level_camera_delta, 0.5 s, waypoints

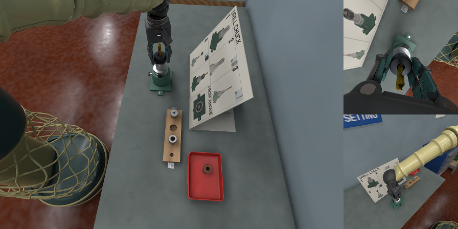R -41 506 514, 0 100 0, -98 0 -18, 48. Camera 668, 1 89 45, 100 -1 0

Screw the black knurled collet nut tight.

R500500500500499501512
